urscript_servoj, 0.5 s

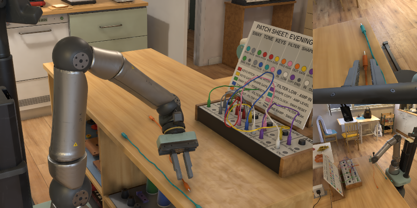R joints -11 0 -5 130 -47 78 -48, 333 -130 32, -19 -74 -64, -97 24 1, 21. Torso joints 270. Base. Camera -234 -982 677, 45 80 -39, 87 -49 0
servoj([-0.1900, 0.0007, -0.0843, 2.2762, -0.8266, 1.3532, -0.8313])
rq_move(207)
set_torso([0.270])
set_base([0.000, 0.000, 0.0000])

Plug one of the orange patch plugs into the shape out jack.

servoj([-0.1703, 0.0202, -0.1020, 2.3145, -0.8569, 1.2911, -0.8067])
set_base([0.000, 0.000, 0.0001])
